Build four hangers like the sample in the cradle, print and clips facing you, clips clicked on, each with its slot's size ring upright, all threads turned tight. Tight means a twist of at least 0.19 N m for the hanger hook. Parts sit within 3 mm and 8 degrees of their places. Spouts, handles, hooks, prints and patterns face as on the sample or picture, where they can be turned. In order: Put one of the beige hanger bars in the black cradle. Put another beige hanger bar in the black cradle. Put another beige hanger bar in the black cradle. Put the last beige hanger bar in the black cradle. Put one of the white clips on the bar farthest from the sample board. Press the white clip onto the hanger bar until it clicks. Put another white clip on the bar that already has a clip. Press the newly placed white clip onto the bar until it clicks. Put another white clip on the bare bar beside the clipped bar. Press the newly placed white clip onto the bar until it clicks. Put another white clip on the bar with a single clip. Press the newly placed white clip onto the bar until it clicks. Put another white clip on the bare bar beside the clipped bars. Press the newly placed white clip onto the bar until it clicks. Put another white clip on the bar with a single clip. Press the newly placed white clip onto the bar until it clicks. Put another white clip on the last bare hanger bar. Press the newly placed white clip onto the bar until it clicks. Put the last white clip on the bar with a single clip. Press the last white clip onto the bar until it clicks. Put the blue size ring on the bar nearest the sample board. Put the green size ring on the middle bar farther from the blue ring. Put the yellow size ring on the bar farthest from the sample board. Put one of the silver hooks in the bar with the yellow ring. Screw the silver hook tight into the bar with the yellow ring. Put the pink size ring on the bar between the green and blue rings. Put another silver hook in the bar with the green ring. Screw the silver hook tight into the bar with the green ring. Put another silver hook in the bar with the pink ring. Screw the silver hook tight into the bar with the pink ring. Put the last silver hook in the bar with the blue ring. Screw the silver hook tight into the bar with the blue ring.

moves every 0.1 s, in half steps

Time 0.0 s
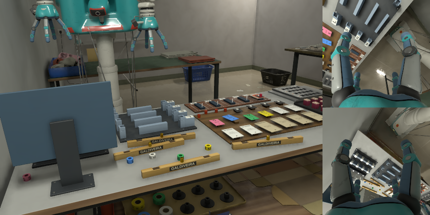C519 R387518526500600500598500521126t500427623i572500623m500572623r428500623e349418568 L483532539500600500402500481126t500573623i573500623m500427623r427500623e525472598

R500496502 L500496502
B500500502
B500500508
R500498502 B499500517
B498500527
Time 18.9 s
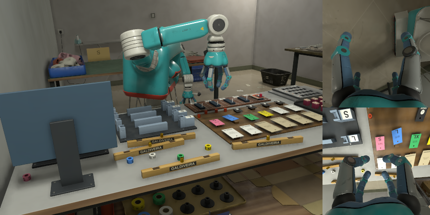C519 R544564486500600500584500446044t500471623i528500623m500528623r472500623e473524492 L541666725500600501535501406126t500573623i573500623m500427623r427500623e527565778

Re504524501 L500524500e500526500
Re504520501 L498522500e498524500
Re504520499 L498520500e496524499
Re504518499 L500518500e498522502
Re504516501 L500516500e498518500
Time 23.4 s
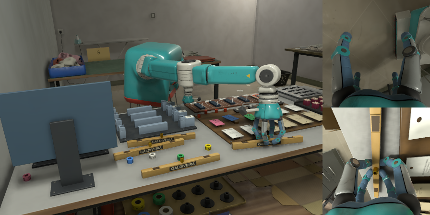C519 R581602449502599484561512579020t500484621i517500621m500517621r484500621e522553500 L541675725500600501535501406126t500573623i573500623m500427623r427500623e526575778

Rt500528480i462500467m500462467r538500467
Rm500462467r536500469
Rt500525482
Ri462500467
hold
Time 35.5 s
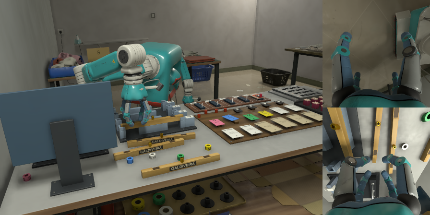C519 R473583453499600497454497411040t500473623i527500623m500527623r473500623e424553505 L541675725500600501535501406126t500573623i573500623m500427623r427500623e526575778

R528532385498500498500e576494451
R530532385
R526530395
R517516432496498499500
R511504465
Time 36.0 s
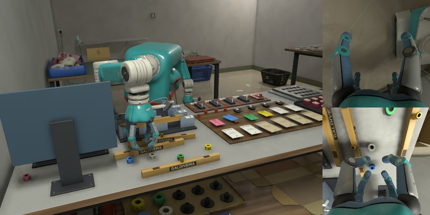C519 R478590429501600497455497411040t500473623i527500623m500527623r473500623e444549494 L541675725500600501535501406126t500573623i573500623m500427623r427500623e526575778

R507500483
R508500487
R508500487
R507500487
R507502487
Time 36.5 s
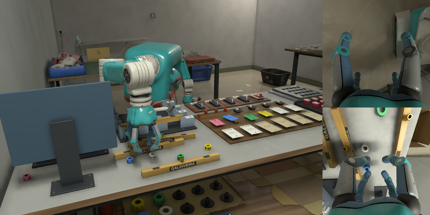C519 R480591425501600496455497411040t500473623i527500623m500527623r473500623e450547493 L541675725500600501535501406126t500573623i573500623m500427623r427500623e526575778

R507502487
R505500485
R507500487
R508502487
R505500487
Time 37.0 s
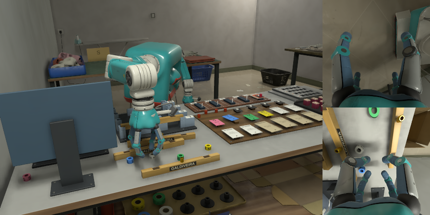C519 R483592422501600496455497411040t500473623i527500623m500527623r473500623e456544492 L541675725500600501535501406126t500573623i573500623m500427623r427500623e526575778

R503500486
R505500487
R505498485
R509494485498502500500
R520492490
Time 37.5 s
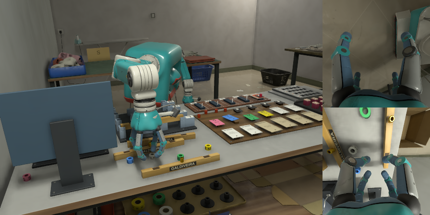C519 R485592418501600495455497411040t500473623i527500623m500527623r473500623e463545490 L541675725500600501535501406126t500573623i573500623m500427623r427500623e526575778

R530488493
R536488494
R534488494
R536490494
R539498497498500498500
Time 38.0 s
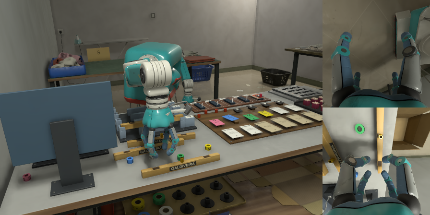C519 R494590417501600496455497411040t500473623i527500623m500527623r473500623e474549488 L541675725500600501535501406126t500573623i573500623m500427623r427500623e526575778

R543508498
R527510499
R510508500
R500504500
hold
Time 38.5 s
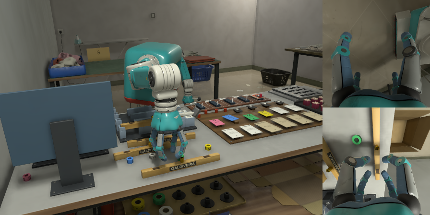C519 R499593417502600495455496411040t500473623i527500623m500527623r473500623e477551488 L541675725500600501535501406126t500573623i573500623m500427623r427500623e526575778

hold
R496510497502496500500
R495524495502494500500
R499534494
R497532495
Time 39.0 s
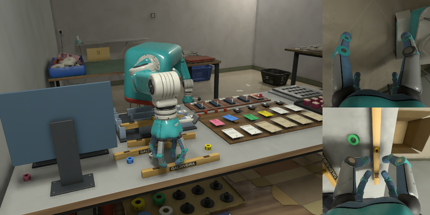C519 R498598416502600496457497410040t500473623i527500623m500527623r473500623e479553488 L541675725500600501535501406126t500573623i573500623m500427623r427500623e526575778

R498526498
R500518500t500504500i497500500m500496500r504500500
R500510500t500510500i490500500m500490500r511500500
Rt500508497i489500496m500488496r512500496
Rt500502500i499500500m500498500r502500500
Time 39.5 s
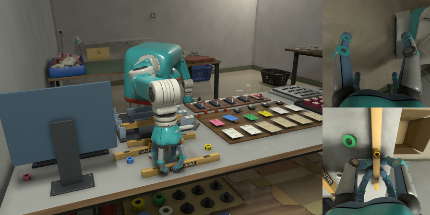C519 R498602415502600496457497410024t500481622i519500621m500518622r482500622e479555487 L541675725500600501535501406126t500573623i573500623m500427623r427500623e526575778

R500498500t500503501i497500501m500499501r500500501
Rt500510496i486500494m500485493r515500493
Rt500522486i469500480m500468479r532500479
R498496500t500527480i464500471m500463470r537500470
R498482502t500523484i467500475m500466474r534500474
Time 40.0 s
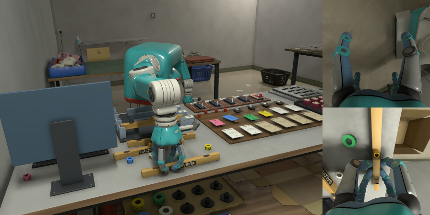C519 R498602415502600496457497410018t500485621i516500621m500516622r484500622e479555487 L541675725500600501535501406126t500573623i573500623m500427623r427500623e526575778

R499466506t500523484i467500474m500466473r534500473
R507448518i466500473m500465472r535500472
R517440530e458464504
R530450544e447448512
R544468559e450434517
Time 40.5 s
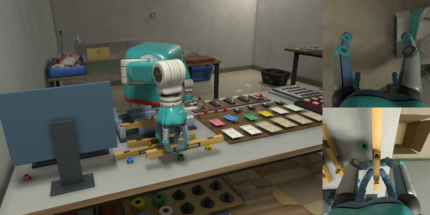C519 R503590423502600495457496410018t500485621i516500621m500516622r484500622e470547489 L541675725500600501535501406126t500573623i573500623m500427623r427500623e526575778

R552480571e466424520
R566480584502500498500e483416527
R575478598502500498500
R579478602
R579480602
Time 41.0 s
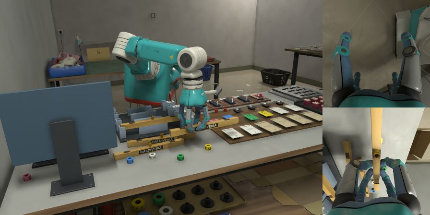C519 R521585447501600496457497410018t500485621i516500621m500516622r484500622e466527496 L541675725500600501535501406126t500573623i573500623m500427623r427500623e526575778

R579480600502500498500
R579478602
R574478595e521612455
R571478589e547616458
R587474602e579592470
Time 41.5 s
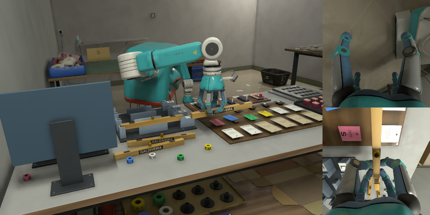C519 R541581472501600497457498410018t500485621i516500621m500516622r484500622e469542490 L541675725500600501535501406126t500573623i573500623m500427623r427500623e526575778

R590472608e590548486
R582474603e584508499
R577476600502500498500e580488507
R579476602e583480513
R579476602e588474521
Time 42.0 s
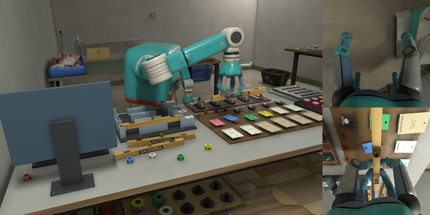C519 R563575500501600497457498410018t500485621i516500621m500516622r484500622e492546490 L541675725500600501535501406126t500573623i573500623m500427623r427500623e526575778

R579474602e591470527
R579474600e587460535
R579476600502500498500e589454545
R577478600e586462551
R575478598e589466559
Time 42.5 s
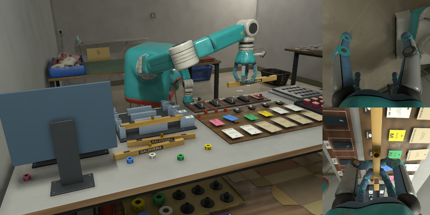C519 R582570524501600498457498410018t500485621i516500621m500516622r484500622e516537500 L541675725500600501535501406126t500573623i573500623m500427623r427500623e526575778

R571478591e580472562
R559482576e563476557
R544486557e546478547
R526488535
R513492519
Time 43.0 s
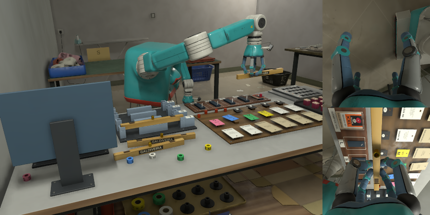C519 R596566543501600498457498410018t500485621i516500621m500516622r484500622e532530514 L541675725500600501535501406126t500573623i573500623m500427623r427500623e526575778

R503496507
R500496502
hold
hold
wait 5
Rt500522485m500465471r535500471 B497500499
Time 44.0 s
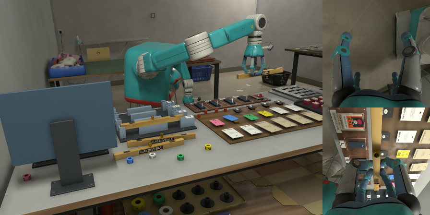C519 R597566543501600498457499410018t500485621i516500621m500516622r484500622e532530514 L541675725500600501535501406126t500573623i573500623m500427623r427500623e526575778

B486500497
B471500493
R489492502 B457500489
B449500486
B447500484
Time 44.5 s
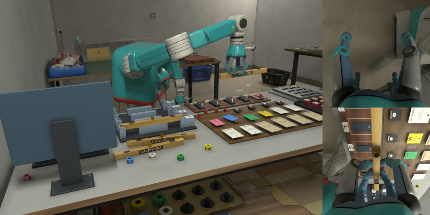C519 R575566546501600498455499411018t500485621i516500621m500516622r484500621e513530518 L524675729500600501532501405126t500573623i573500623m500427623r427500623e512575782

B450500485
B461499487
B475499489
B490499489
B500499486
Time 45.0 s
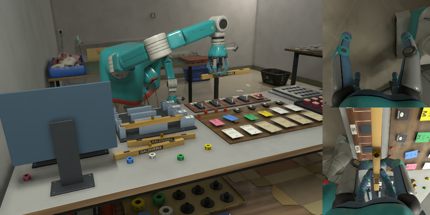C519 R558566546501600498452499412018t500485621i516500621m500516622r484500621e493530521 L514675731500600501529501404126t500573623i573500623m500427623r427500623e500575785

B505499479
L500498500498502500500 B509499469
R494494499 B512497461
B515496452
B518495445
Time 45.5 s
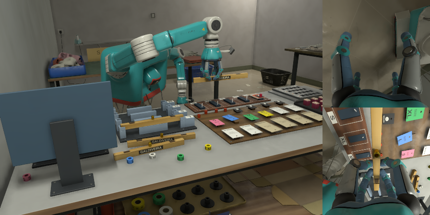C519 R546566528501600497439498421018t500485621i516500621m500516622r484500621e480530515 L533675718500600500512500401126t500573623i573500623m500427623r427500623e525575775

B520494443
B521492443
B522490442
B523488442
R498498498 B523486441
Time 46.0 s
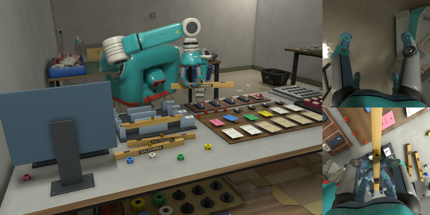C519 R521566502500600497419499442018t500485621i516500621m500516622r484500621e454530508 L562675688500600500484500401126t500573623i573500623m500427623r427500623e570575746

B522484442
B520482447
B519480454
L498498500 B517477460
R502498500 B514476467
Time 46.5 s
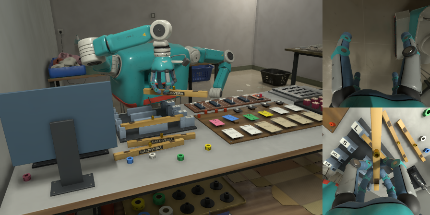C519 R494566485499600498407499464018t500485621i516500621m500516622r484500621e430530508 L580675654500600500459500409126t500573623i573500623m500427623r427500623e604575707

B511474476
L500498502 B507472489
B503471500
R502496502t500522486r536500470 B500470510
R499494504500500500500 L499496504
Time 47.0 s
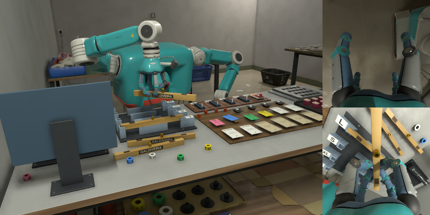C519 R488566480499600498404499470018t500485621i516500621m500516622r484500622e423530508 L585675643500600500453500412126t500573623i573500623m500427623r427500623e614575691

R500496502
hold
hold
hold
hold
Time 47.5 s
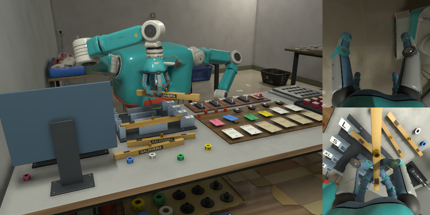C519 R490566480499600498405499469018t500485621i516500621m500516622r484500622e425530507 L584675645500600500455500411126t500573623i573500623m500427623r427500623e612574693

R499502508500484500500t500521487r535500471 B500500500
R499506516500462500500
R501512516502436502500
R488508520500418502500i467500474m500466472 L500496498
R488504522500408500500 L498496498500502500500
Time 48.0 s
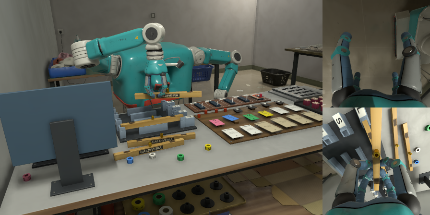C519 R490568484499600497433498426018t500485621i516500621m500516622r484500622e424532506 L584675645500600500455500411126t500573623i573500623m500427623r427500623e612574693

R497510516502404502500
R503512517502400502500e498508498 L500498502500500500500
R502508521502398502500
R501508518502400502500 L497498504
R501510516502400502500 L498498502
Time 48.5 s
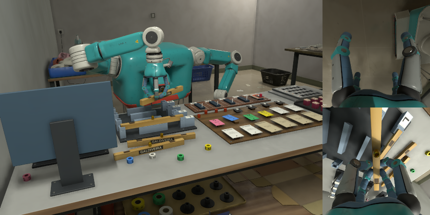C519 R490572489499600499518499402018t500485621i516500621m500516622r484500622e422536506 L584675645500600500454500411126t500573623i573500623m500427623r427500623e613575693

R501510518502400500500
R500508520502400500500
R499508518500400502500t500520487i468500475m500466473r534500472e498508498 L500498502
R501510516500400502500e494508499
R499510518502400500500e494508499 L500498502
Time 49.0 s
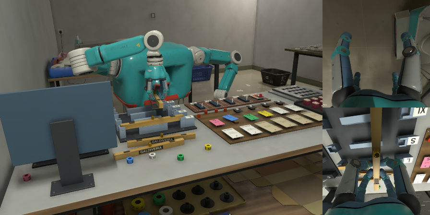C519 R490575493500600499589500455018t500485621i516500621m500516622r484500622e421539505 L584675645500600500454500411126t500573623i573500623m500427623r427500623e612575693

R499510518502400500500i467500474m500466472r535500471
R499510516502400500500
R499510516502400502500
R499512516500400502500e498502500
R499512516500402500500e491492502
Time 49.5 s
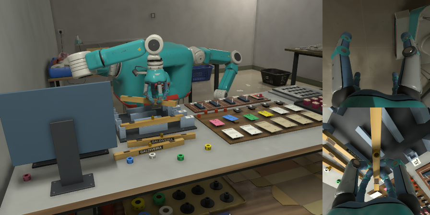C519 R490579497499600499590501544018t500485621i516500621m500516622r484500622e420542505 L584675645500600500454500411126t500573623i573500623m500427623r427500623e612574693

R499512516502404500500e492502500
R499514514502408500500e498514498
R500514512500430500500e500510498
R498516510500452500500
R499520508500476500500
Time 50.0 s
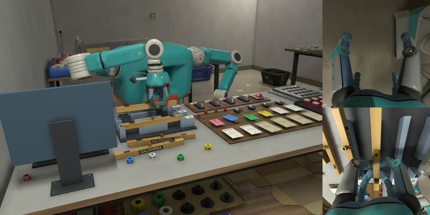C519 R490584500500600500546500589018t500485621i516500621m500516622r484500622e419543504 L584675645500600500454500411126t500573623i573500623m500427623r427500623e612574693

R499524506500492500500
R499516504
hold
R500498502
hold
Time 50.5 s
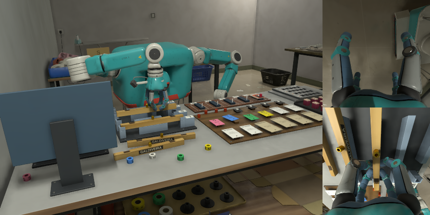C519 R490587501500600500544500590018t500485621i516500621m500516622r484500622e418545504 L584675645500600500454500411126t500573623i573500623m500427623r427500623e612575693

hold
R498506500504500501500
R498514498
R500520498504500501500
R500516500
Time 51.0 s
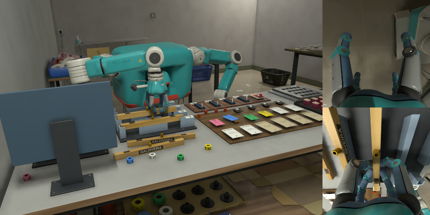C519 R490590500499600503545498590018t500485621i516500621m500516622r484500622e418547504 L584675645500600500454500411126t500573623i573500623m500427623r427500623e612575693

R500512502
R498508502
R500504502
hold
hold
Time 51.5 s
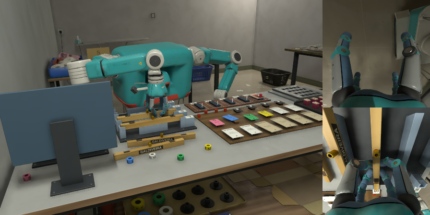C519 R490592501499600503545498590018t500485621i516500621m500516622r484500622e418549504 L584675645500600500454500411126t500573623i573500623m500427623r427500623e612575693

hold
Rt500511494i481500489m500480488r521500487
R500498502t500499500i499500500m500499500r501500500
Rt500499500i501500500m500501500r499500500
Rt500498500i503500500m500503500r497500500
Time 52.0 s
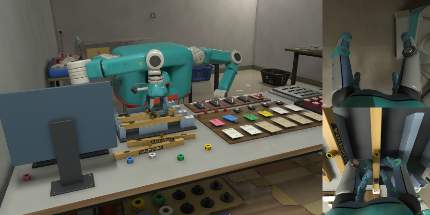C519 R490593501499600503544498590022t500482622i518500622m500518622r482500622e418549504 L584675645500600500454500411126t500573623i573500623m500427623r427500623e612575693

Rt500497500i503500500m500503500r497500500
R498496500t500495500i505500500m500506500r494500500
R498482500t500493501i507500501m500507501r493500501
R500462500t500494501i506500501m500506501r494500501
R499444496500504500500
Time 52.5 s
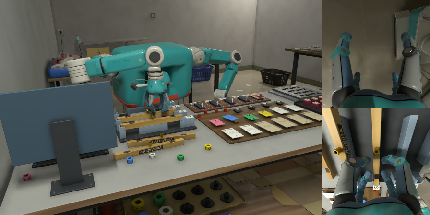C519 R490589500499600503544498590036t500475623i525500622m500525623r475500623e418547504 L584675645500600500454500411126t500573623i573500623m500427623r427500623e612575693

R497438485500510502500
R493452462498530502500
R493474442498552500500
R489494431498574500500
R489502429498590502500e506490501
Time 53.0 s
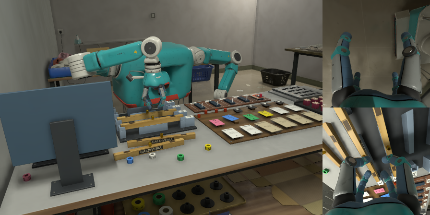C519 R488580487499600502579499561039t500474623i526500623m500526623r474500623e419543504 L584675645500600500454500411126t500573623i573500623m500427623r427500623e612575693

R489504429498596502500
R491502429498596500500
R489506429498596500500
R489508429498598500500
R490514433498590500500
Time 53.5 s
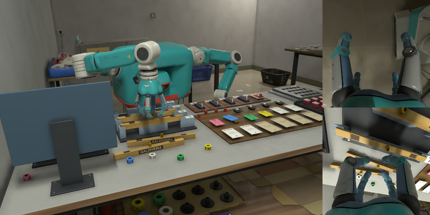C519 R485582470500600501599500485039t500474623i526500623m500526623r474500623e423543504 L584675645500600500454500411126t500573623i573500623m500427623r427500623e612575693

R491524439498576500500
R492538454498552502500
R495546473498528502500
R498534489498510500500
R498518498
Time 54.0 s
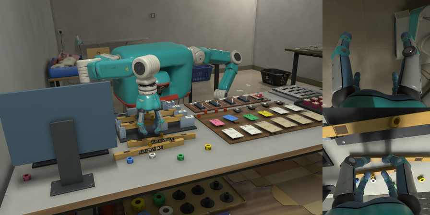C519 R484592459500600500584500446039t500474623i526500623m500526623r474500623e427547503 L584675645500600500454500411126t500573623i573500623m500427623r427500623e612575693

R500506502e500498498
R500500502500500500500
hold
hold
R500510502
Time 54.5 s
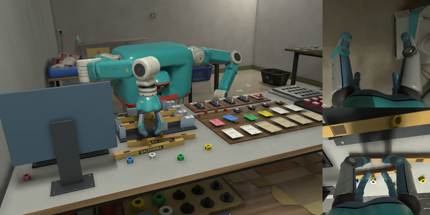C519 R484593459500600500584500446039t500474623i526500623m500526623r474500623e427547503 L584675645500600500454500411126t500573623i573500623m500427623r427500623e612575693

R502522502
R502528502
R500528502
R498524502
R500516502t500504500i497500500m500496500r504500500
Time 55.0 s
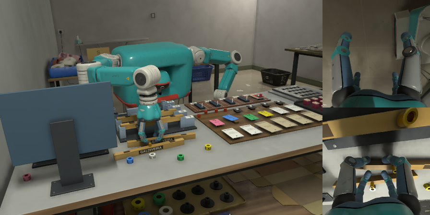C519 R484601459500600500584500446039t500474623i526500623m500526623r474500623e426551503 L584675645500600500454500411126t500573623i573500623m500427623r427500623e612575693

R500508502t500508500i492500500m500492500r508500500
R500502500t500508497i488500496m500488496r512500496
Rt500502500i498500500m500498500r502500500
R500498502t500503501i498500501m500497501r503500501
Rt500508497i489500495m500488495r512500495
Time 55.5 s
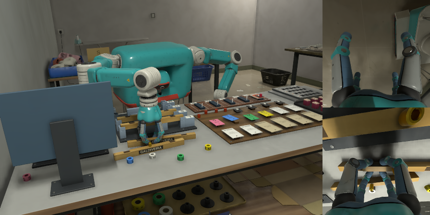C519 R484602459500600500584500446025t500481623i520500622m500519623r481500623e427552503 L584675645500600500454500411126t500573623i573500623m500427623r427500623e612575693

Rt500520488i472500482m500471481r529500481
R498496500t500523484i468500476m500467475r533500475
R500482500i470500478m500469477r531500477
R500464502500498500500t500522484i467500474m500467473r533500473
R500446502500488500500t500523484i466500473m500466472r534500472
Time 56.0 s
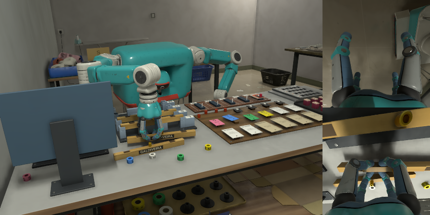C519 R484597459500600501585500447018t500485621i517500621m500516621r484500621e427550503 L584675645500600500454500411126t500573623i573500623m500427623r427500623e612575693

R498434502500472500500i465500472m500465471r535500471
R499428504500444500500t500524482i464500469m500464468r536500468
R500428512500420500500e501464504 Le502500500
R501436529500406500500e489470506
R500448545500400500500e479478504
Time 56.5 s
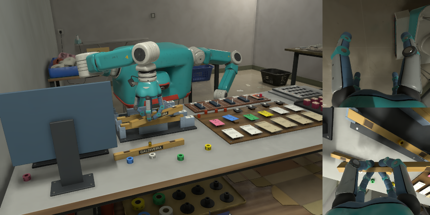C519 R484580463500600500600500509018t500485620i516500621m500516621r484500621e427542504 L584675645500600500454500411126t500573623i573500623m500427623r427500623e612575693

R499468559500396500500e467488504
R499484569500396500500e463496503
R499494573500396500500e465504502
R499496571502398500500e471502503
R499498571502398500500
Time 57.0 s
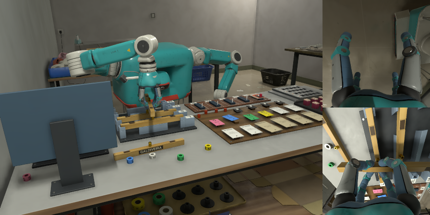C519 R484577479500600500559500581018t500485620i516500621m500516621r484500621e418541505 L584675645500600500454500411126t500573623i573500623m500427623r427500623e612575693

R501498573502396500500
R499496571500398500500
R499496571500398500500
R499498573500396500500e487502502
R499498573502396500500e491486504
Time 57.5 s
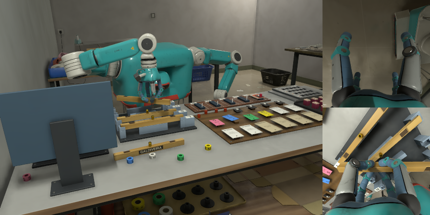C519 R484578500500600500458500591018t500485620i516500621m500516621r484500621e414542505 L584675645500600500454500411126t500573623i573500623m500427623r427500623e613575693

R499498571502400500500e491484504
R499502569500408500500e498494502
R500518565500426500500t500523484m500463467
R500532555502450500500
R500536535502476500500
